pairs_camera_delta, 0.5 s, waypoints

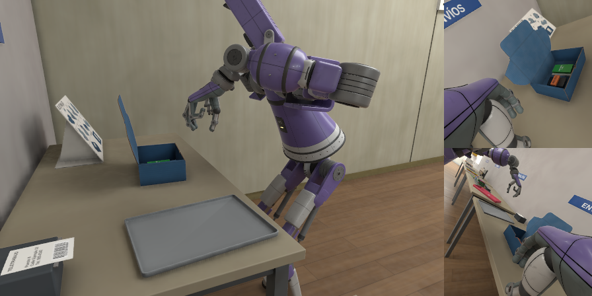R -49 -178 1505, -9 100 -5, -27 -7 -96, 34, tips 15 22 124, 23 71 125, 6 71 125, -10 40 66. L -56 -65 875, -3 95 30, 96 11 -26, 39, tips 15 -20 124, 24 -74 125, 6 -75 126, -10 -40 66. Base. Camera 1230, -1 -96 -29

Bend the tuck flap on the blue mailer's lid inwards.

R: position x=+0 y=+0 z=-1 rotation rx=-0.1 ry=+0.0 rz=+0.1 grip=+1 thumb thumb_x=+0 thumb_y=+0 thumb_z=+0 index index_x=+0 index_y=+0 index_z=+0 middle middle_x=+0 middle_y=-1 middle_z=+0 ring ring_x=+0 ring_y=+0 ring_z=+0 | L: position x=+0 y=+0 z=+0 rotation rx=+0.0 ry=+0.0 rz=+0.1 grip=+1 thumb thumb_x=+0 thumb_y=+0 thumb_z=+0 index index_x=+0 index_y=+0 index_z=+0 middle middle_x=+0 middle_y=+0 middle_z=+0 ring ring_x=+0 ring_y=+0 ring_z=+0 | base forward=-77 left=-37 turn_left=-8.0
